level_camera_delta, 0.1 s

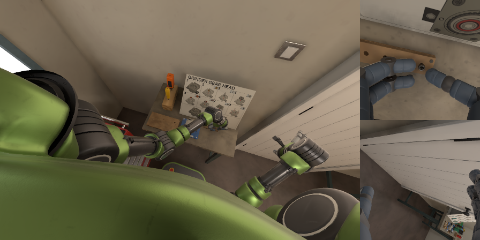R 544 676 171, 59 64 48, 50 -77 41, 126, tips 0 -75 146, 12 74 147, -12 74 147. L 251 901 329, 0 100 0, 98 0 -18, 12, tips 0 15 130, 12 -14 130, -12 -14 130. Base. Head 20 66. Camera 918, 0 91 41, 100 0 0

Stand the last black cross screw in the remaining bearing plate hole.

R500500500i500500500m500500500 L501498500500499499501t500500500i500500500m500500500
